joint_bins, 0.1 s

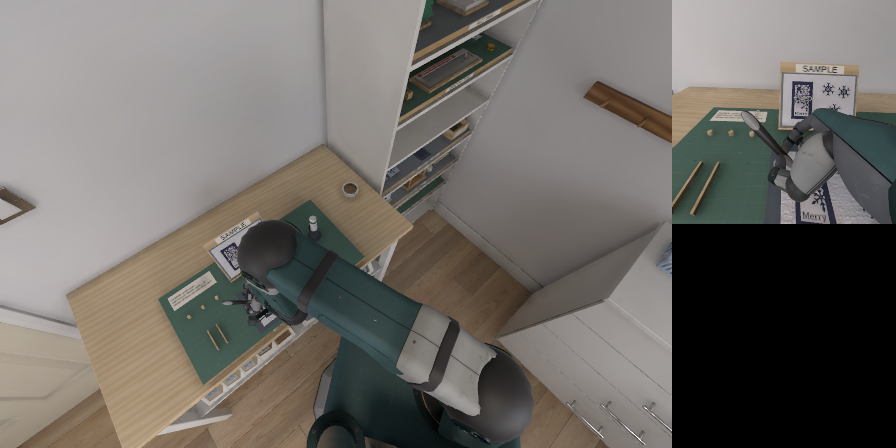R joints -74 73 110 -54 52, 169 517 72, -35 50 -79, 82 57 0, 0, tips 20 34 106, 20 54 107, 7 45 62. Torso joints 836. Base. Camera 5 190 971, 49 13 -86, 25 -97 0

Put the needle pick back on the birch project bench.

128 129 127 128 128 0 128 128 128 128 128 128 128 128 128 128 128 128 128
